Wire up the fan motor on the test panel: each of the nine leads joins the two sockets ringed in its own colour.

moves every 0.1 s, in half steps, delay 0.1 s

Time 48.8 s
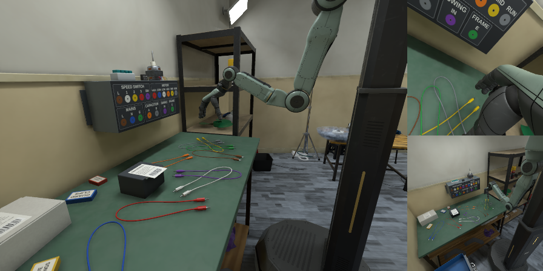C516 R507546511500600500420500560115t519487648i527625649m505626650r484626645e607522466

hold
Rm500498500
Ri497500500m500477498r500488501
Ri495500500m501448482r500451492
Ri493500499m502435455r502429465
Rm502452449r503438437
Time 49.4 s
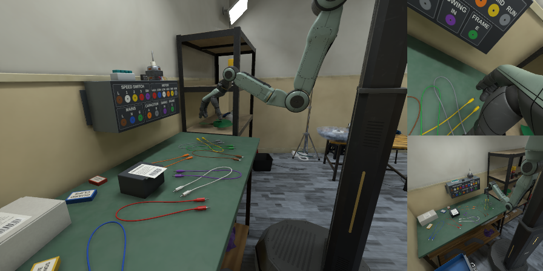C516 R507546511500600500420500560100t519487648i524625649m506587641r483594644e607522466

Rm502478463r503470443
hold
Rm501498492r500500491
Ri499500500m500500494r500500498
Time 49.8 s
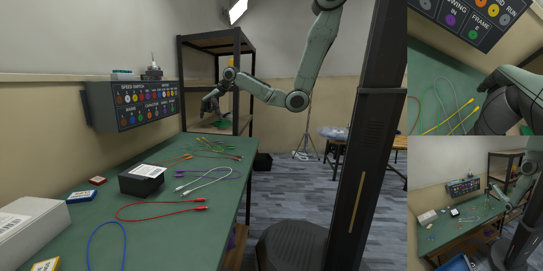C516 R507546511500600500420500560080t520487647i520621650m508553595r486548581e607522466

R517494511499502502500t500503501i500497500
R545486524495508504500t500507501i500494500
R571480536491512508500t500510501i500491500
R584474544490514510500t500511501i500490500
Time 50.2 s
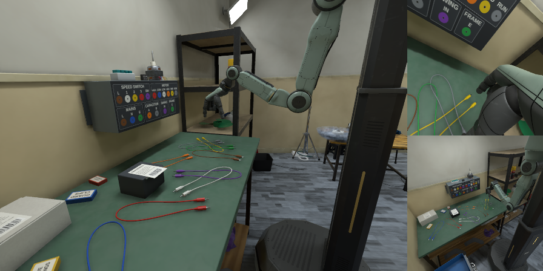C516 R513544515498600497423500563073t520492649i520615650m508553590r486548580e610522465

R594472549490516510500t500511500i500490500
R595472547488518509500t500511500i500489498
R596474545488518509500t500510500i500489492
R597474544491518508500t500508497i501490486
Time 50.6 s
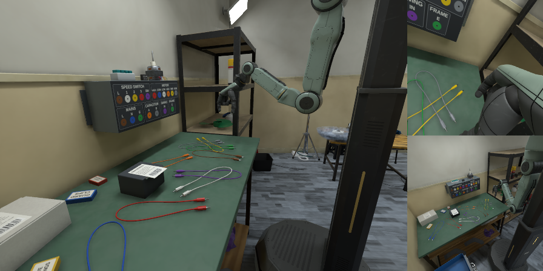C516 R533538525488599490431499573052t520506649i520602649m508553590r486548580e620524462

R599474542493520510500t500509491i502491483
R597474541493520510500t501510485i502491488
R594476539493520510500t502510482i502491494
R589480535493520510500t502509488i502490499
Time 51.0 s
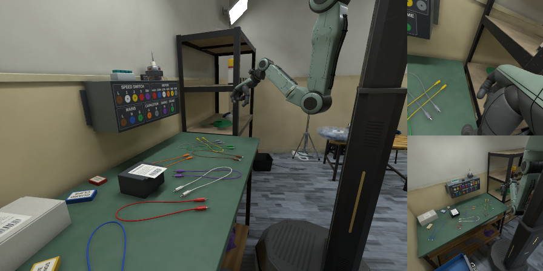C516 R554532534478597486443499582033t521518638i522588631m508553590r486548580e625524458

R589482532494520508500t501509494i501490500
R589482532496520509500t500510498i500495500
R590482531497520510500i500495500
R591482529497520510500t500505500
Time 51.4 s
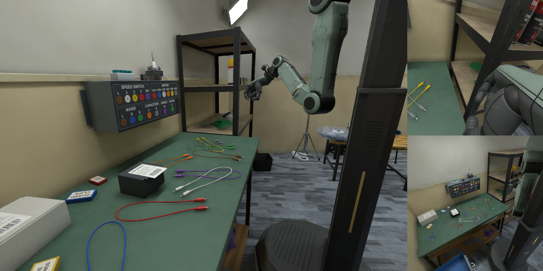C516 R573527541467594486456498590017t522530629i523579631m508553590r486548580e626524454

R591484526497518510500t500506500
R592484525498520509500t501500499i501496498m500500499r500500499
R593484523500520510500t501510495i502486493m500500497r500500497
R594484521499520512500t500499500i500499500m500499500r501500500
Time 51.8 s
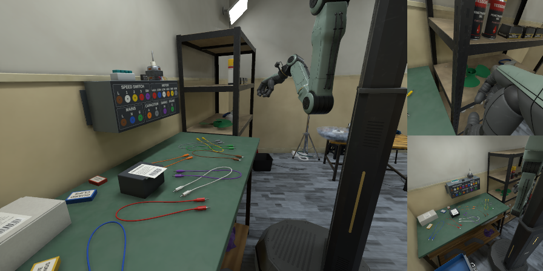C516 R593523546457590491470496595010t522534628i524574630m508553589r486548580e625524454

R597484518502522511500t499502501i499503502m500500501r500500501
R598484517503524512500t499499503
R600486514503524512500t500501501
R603486513503526512500i500501500
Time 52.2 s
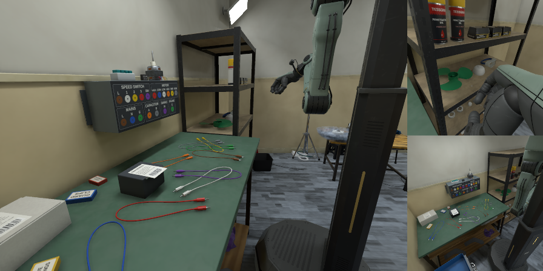C516 R614519551447585500487492599007t522537629i524574631m508553589r486548580e624524456

R606486513503526515500
R609486512505526516500
R610486511506528515500
R608488510506528515500
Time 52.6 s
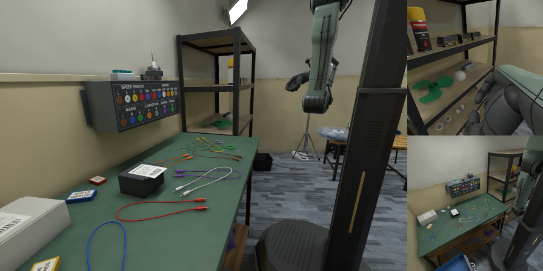C516 R637515554439578515508488599007t522538629i524575631m508553590r486548580e626524460

R607490508507528518500
R602490508507528518500
R588492507505524514500
R568494506504518511500
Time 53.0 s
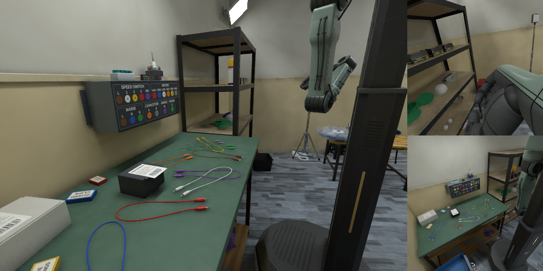C516 R659512556434568532530485594007t522538629i524575631m508553590r486548580e631523463

R538498503
R512500501
R502500501500502500500
hold
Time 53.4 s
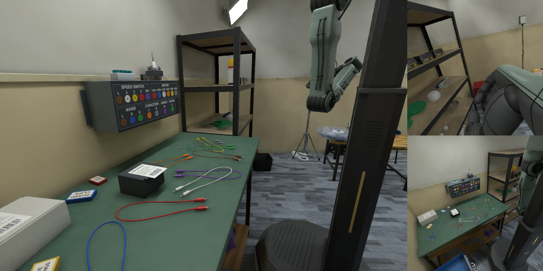C516 R666512557433565537536485592007t522538629i524575631m508553590r486548580e634523464

R500502500
R500510500e500510500
R500524500e502524501
R499538502e500536500
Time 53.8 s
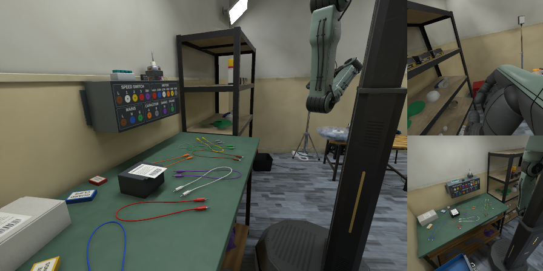C516 R666514557433565537537485592007t522538629i524575631m508553590r486548580e634524464

R499548502e497540498
R500548500e497540498
R500542500e498540499
R500538500e500540500
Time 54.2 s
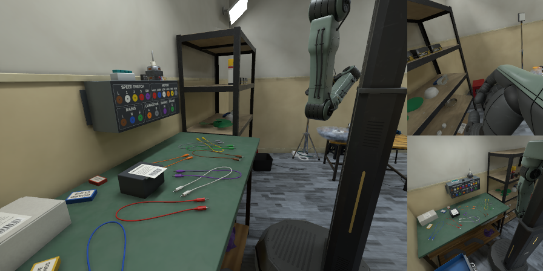C516 R666524557433565537537485592007t522538629i524575631m508553590r486548580e633532464

R498538499e502540501
R498538499e502540501
R500530500e505540504
R500514500e506526505
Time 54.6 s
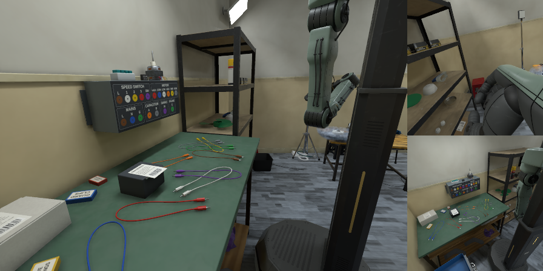C516 R666532557433565537537485592007t522538629i524575631m508553590r486548580e633541464

hold
hold
hold
hold
hold
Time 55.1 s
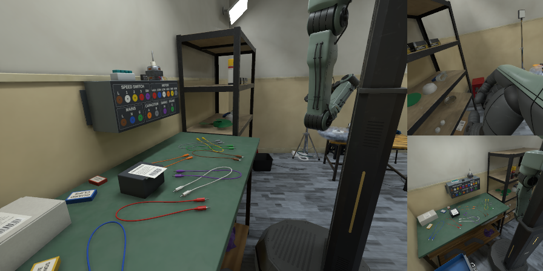C516 R666533557433565537537485592007t522538629i524575631m508553590r486548580e634545464

B500500501
B500500504
B500500508
B500500512
B500500515
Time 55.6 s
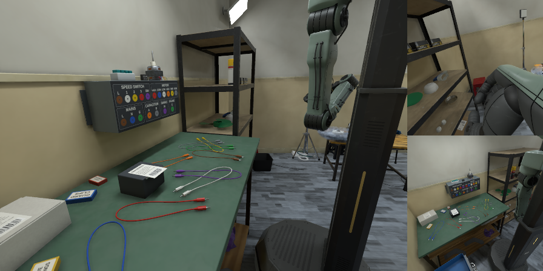C516 R664533557433565536535485592007t522538629i524575631m508553590r486548580e634545464

B500500519
B500500522
B500500525
B500500528
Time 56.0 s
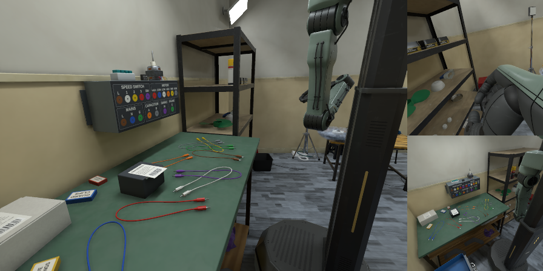C516 R658533558431565532529485594007t522538629i524575631m508553590r486548580e633545464

B500500532
B500500535
B500500538
B500500540
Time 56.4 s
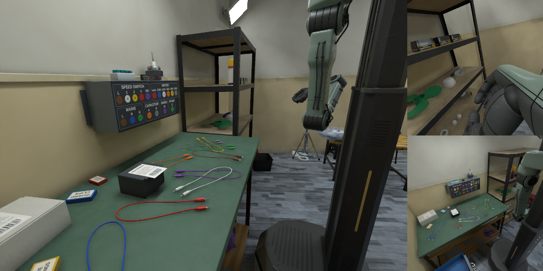C516 R646533560428565525520485597007t522538629i524575631m508553590r486548580e631545463

B500500543
B500500546
B500500549
R498500499 B500500551
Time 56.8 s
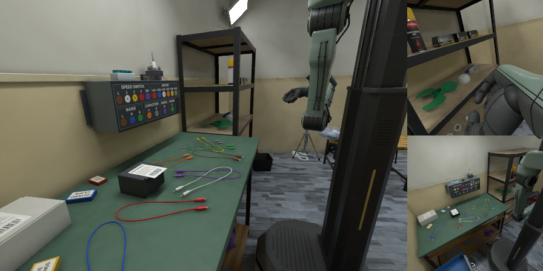C516 R631533559425565514506485599007t522538629i524575631m508553590r486548580e629545462

B500500554
B500500556
B500500558
B500500560
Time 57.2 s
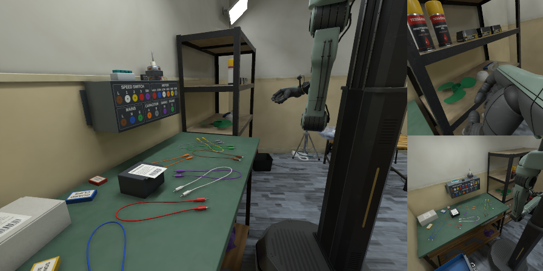C516 R612533556424565502490485598007t522538629i524575631m508553590r486548580e626545459

B500500562
B500500564
B500500565
B500500567
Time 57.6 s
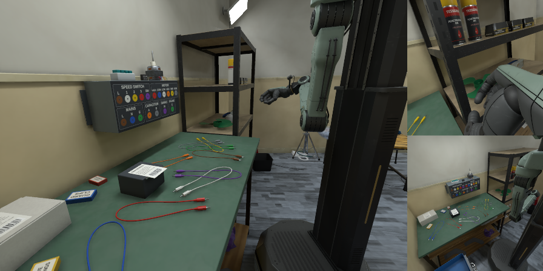C516 R591533548425565487471485595007t522538629i524575631m508553590r486548580e624545456

B500500568
B500500569
B500500569
B500500570
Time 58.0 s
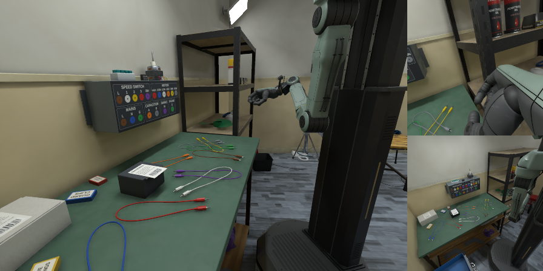C516 R571533535429565472452485586007t522538629i524575631m508553590r486548580e622545453

B500500571
B500500572
R498500499 B500500572
B500500572
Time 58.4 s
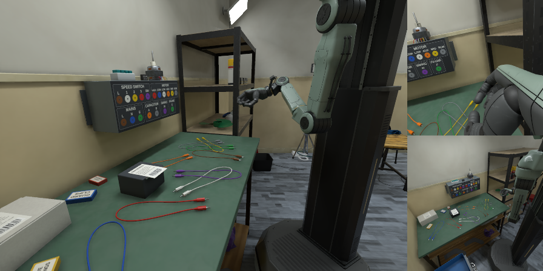C516 R553533518437565457434485574007t522538629i524575631m508553590r486548580e621545449

R500500500 B500500571
B500500571
B500500570
B500500570
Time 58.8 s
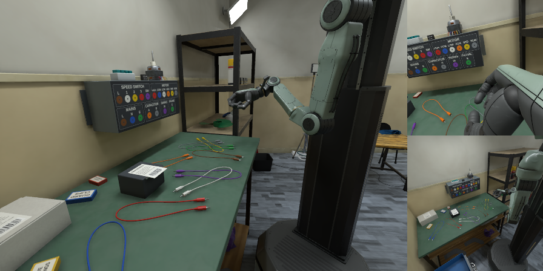C516 R539533497448565444420485557007t522538629i524575631m508553590r486548580e621545444

B500500569
B500500568
B500500567
B500500566
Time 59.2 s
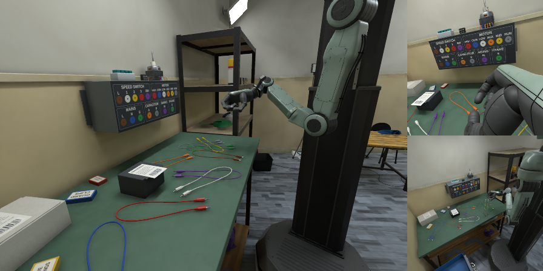C516 R531533474461565434409485539007t522538629i524575631m508553590r486548580e622545440

B500500564
B500500562
B500500560
B500500559
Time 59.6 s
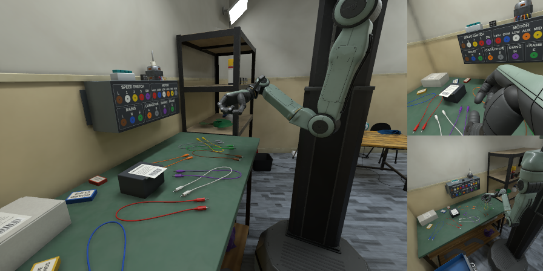C516 R527533452475565428403485521007t522538629i524575631m508553590r486548580e624545437

B500500557
B500500554
B500500552
B500500549
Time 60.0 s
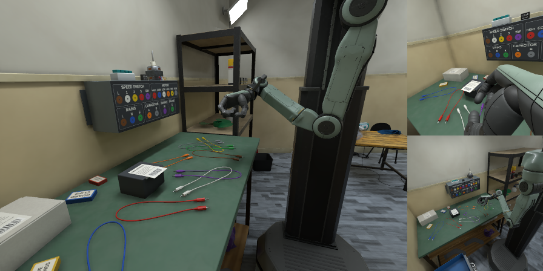C516 R528533433487565425401485504007t522538629i524575631m508553590r486548580e626545434

B500500547
B500500544
B500500541
B500500538
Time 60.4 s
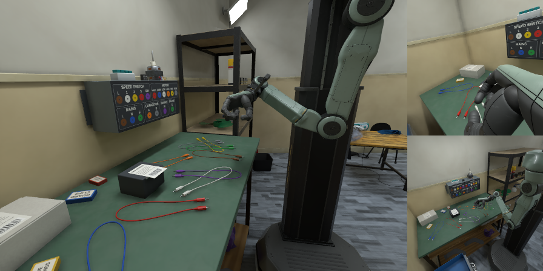C516 R531533417498565424402485490007t522538629i524575631m508553590r486548580e628545432

R499500502 B500500536
B500500533
B500500529
B500500525
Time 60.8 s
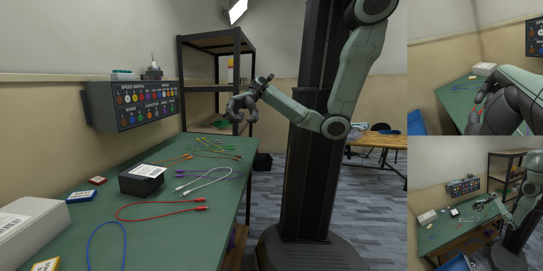C516 R535533405506565424403485479007t522538629i524575631m508553590r486548580e629545430

B500500522
R502500501 B500500519
B500500516
R499500502 B500500512
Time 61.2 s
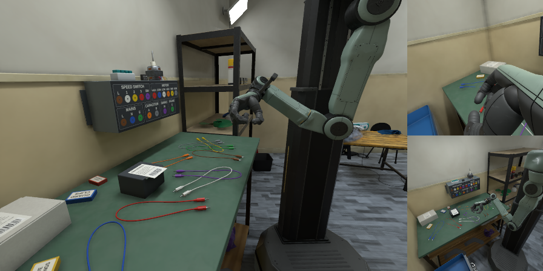C516 R538533399511565425405485473007t522538629i524575631m508553590r486548580e630545430

B500500509
B500500505
hold
B501500495
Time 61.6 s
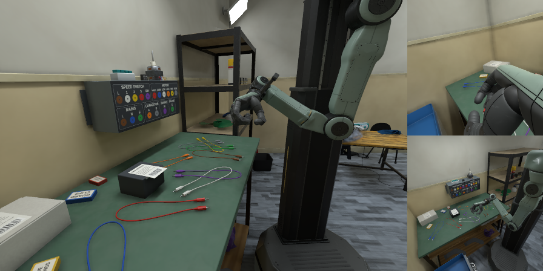C516 R538533396513565425406485471007t522538629i524575631m508553590r486548580e631545429

B503500487
B505500478
R500500500 B507500471
B508500463
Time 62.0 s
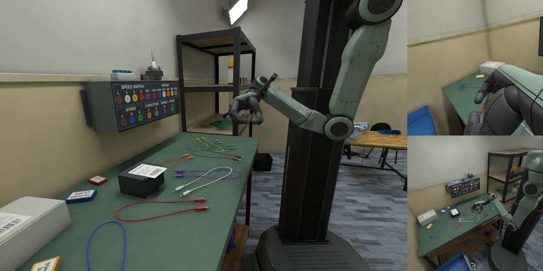C516 R536533400510565424404485475007t522538629i524575631m508553590r486548580e630545428

B510500456
B511499450
B513499445
R500500500 B514499442
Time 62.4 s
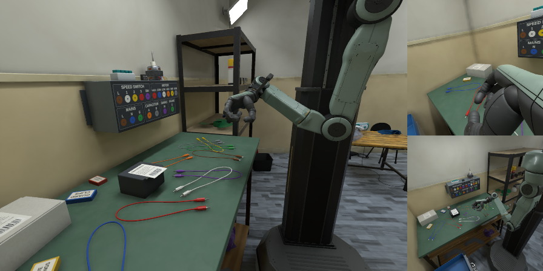C516 R531533410499565424402485489007t522538629i524575631m508553590r486548580e628545426

B514499439
B515499436
B515499435
B515499435
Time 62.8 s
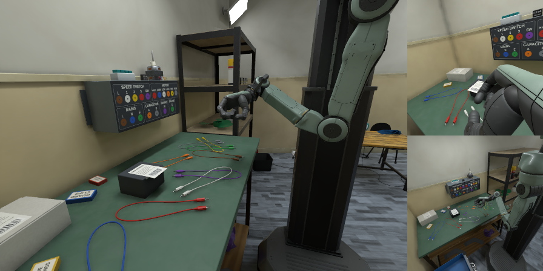C516 R526533426484565425401485508007t522538629i524575631m508553590r486548580e624545422

B515499436
B515499437
B514499440
B512499445
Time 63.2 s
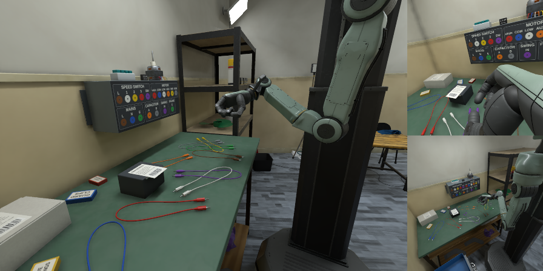C516 R523533442470565430405485527007t522538629i524575631m508553590r486548580e619545419

B511499450
B510499456
B509499462
B507500469
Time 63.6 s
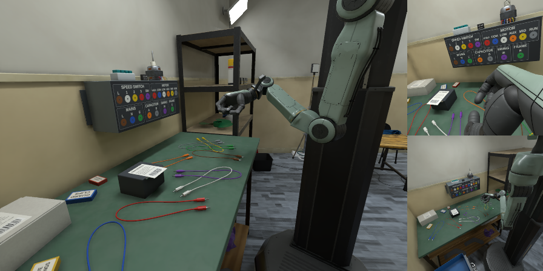C516 R524533455460565435410485541007t522538629i524575631m508553590r486548580e615545418

B505500477
B504500485
R500500500
R500500497
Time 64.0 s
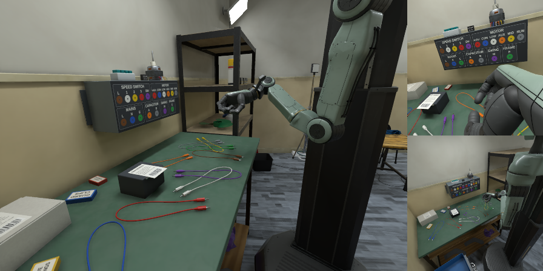C516 R525533460456565438413485547007t522538629i524575631m508553590r486548580e613545418

hold
hold
hold
R493484500490510503500
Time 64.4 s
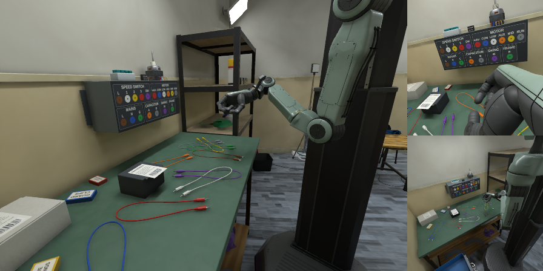C516 R525533459456565438413485546007t522538629i524575631m508553590r486548580e613545417

R483468499480522503500
R478456499472530504500
R476450499466534505500
R476448502465536506500
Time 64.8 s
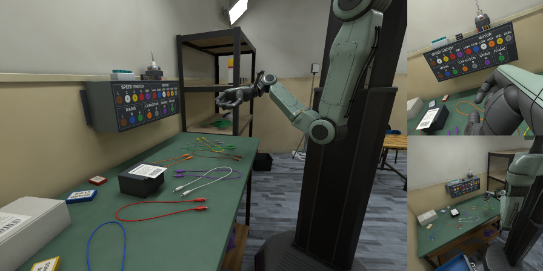C516 R520525459444553437423493563007t522538629i524575631m508553590r486548580e614545415

R476448502467534507500
R480456500471528508500
R486466499478522506500
R493480500489512504500
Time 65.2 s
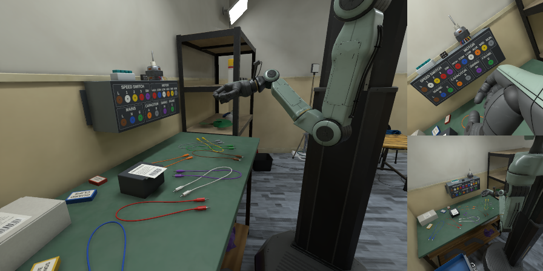C516 R515514460427536441439506579007t522538629i524575631m508553590r486548580e615545412

R497494500
R499500502499500502500
hold
R501502496
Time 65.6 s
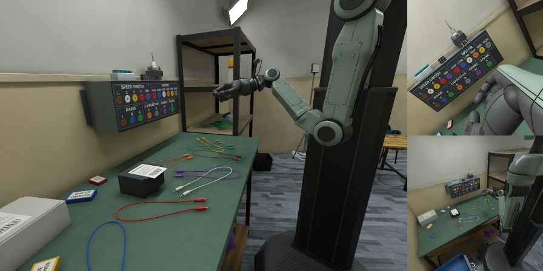C516 R514512460425533443442508581007t522538629i524575631m508553590r486548580e616545411

R494508475498498493500
R485516451498494486500
R479524429497492480500
R477528417496490479500
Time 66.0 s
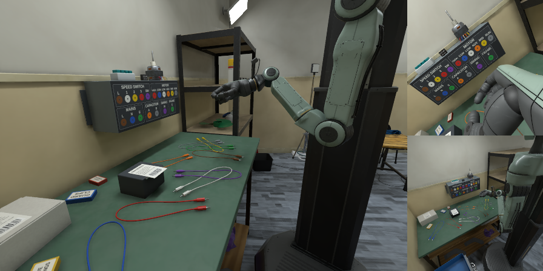C516 R512515453429537440440513579007t522538629i524575631m508553590r486548580e616545410

R479528411494490478500
R479528411495490476500
R479526411495490476500
R478526410495490476500
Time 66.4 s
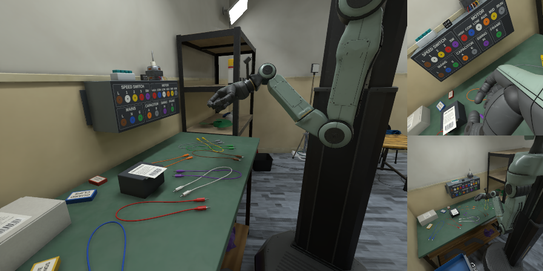C516 R508522433440546434438527574007t522538629i524575631m508553590r486548580e617545409

R480524407495490476500
R486522406495492476500
R490518407497494478500
R494516405497494478500
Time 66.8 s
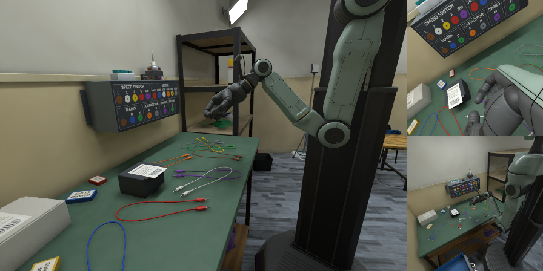C516 R504528412453553429440540569007t522538629i524575631m508553590r486548580e613545409

R499512406499494479500
R502510411499496482500
R504506425499498484500
R506502442500498487500
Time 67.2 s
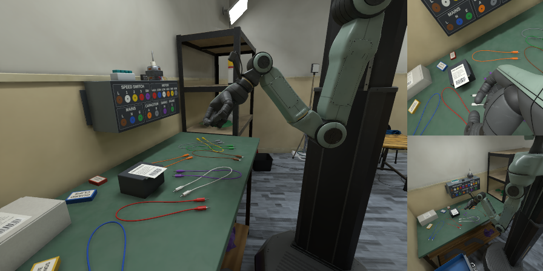C516 R505531392464559428445549568007t522538629i524575631m508553590r486548580e608545409

R503500470
R502500491
hold
hold
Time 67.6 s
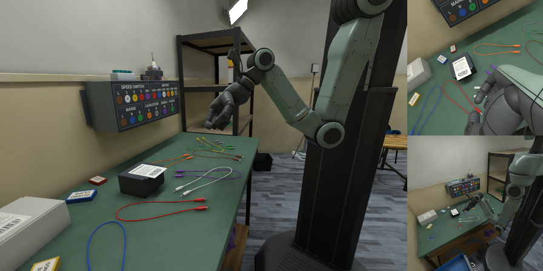C516 R506531386467560428447552567007t522538629i524575631m508553590r486548580e605544408

R500504510509488502500
R499508522520476503500
R500510530529468505500
R501512536535464507500
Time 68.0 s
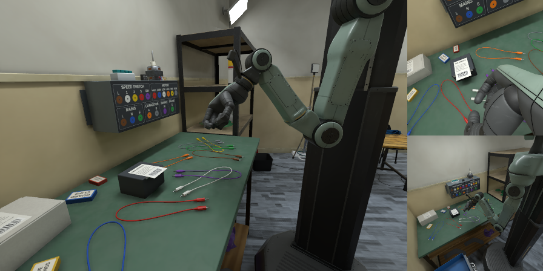C516 R506532389474567430438544565007t522538629i524575631m508553590r486548580e604544408

R503514540538462506500
R506516542539460505500
R507516540538458503500
R509516542538458503500
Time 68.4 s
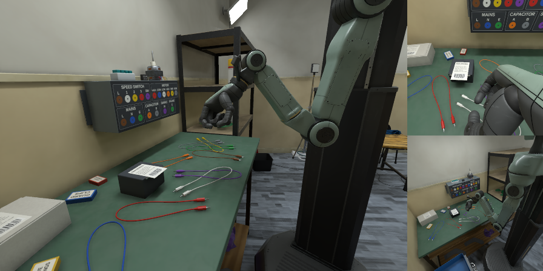C516 R508536399490584447418524553007t522538629i524575631m508553590r486548580e601544409

R509514542539460502500
R509514542539460502500
R510514543537458501500
R511514541538458499500
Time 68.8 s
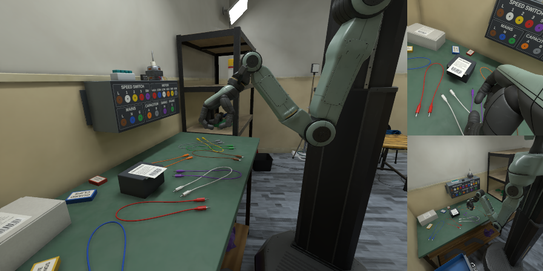C516 R510540409501596472405510529007t522538629i524575631m508553590r486548580e600544410

R511512541540458497500
R511512541538458496500
R511510538538458496500
R511510536538460496500
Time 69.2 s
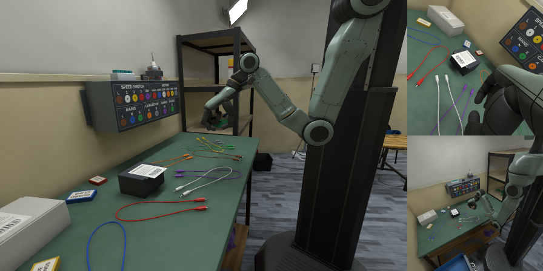C516 R513543420507600502400507500007t522538629i524575631m508553590r486548580e599543411

R511508536536460495500
R511506536538458493500
R512504537539458492500
R512502537539458492500
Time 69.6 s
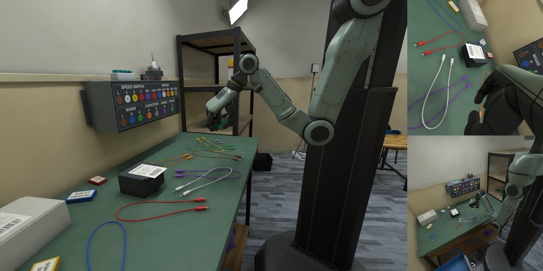C516 R515545429506594532405515472007t522538629i524575631m508553590r486548580e599543411

R513500540537458491500
R513498542536460489500
R512498544537460488500
R512496547535458487500
